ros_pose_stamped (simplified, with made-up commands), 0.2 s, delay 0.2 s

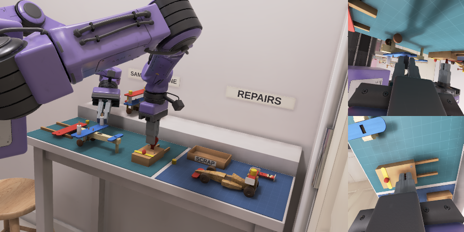R 534 -80 56, 0 0 -100, 95 30 0, 3. L 488 121 74, -55 -61 -57, 74 -68 0, 11. Base. Camera -89 -726 409, 71 64 -29, 69 -72 10
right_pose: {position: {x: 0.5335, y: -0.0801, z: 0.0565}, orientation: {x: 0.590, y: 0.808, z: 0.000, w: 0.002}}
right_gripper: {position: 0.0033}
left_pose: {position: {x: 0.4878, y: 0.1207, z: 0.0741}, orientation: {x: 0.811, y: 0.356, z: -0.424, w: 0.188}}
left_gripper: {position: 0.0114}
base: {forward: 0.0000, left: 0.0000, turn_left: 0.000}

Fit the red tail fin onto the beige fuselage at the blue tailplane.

right_pose: {position: {x: 0.4906, y: -0.0331, z: 0.1053}, orientation: {x: 0.585, y: 0.809, z: 0.018, w: 0.050}}
right_gripper: {position: 0.0000}
left_pose: {position: {x: 0.5060, y: 0.1472, z: 0.0954}, orientation: {x: 0.827, y: 0.350, z: -0.400, w: 0.183}}
left_gripper: {position: 0.0244}
base: {forward: -0.0001, left: 0.0000, turn_left: 0.000}
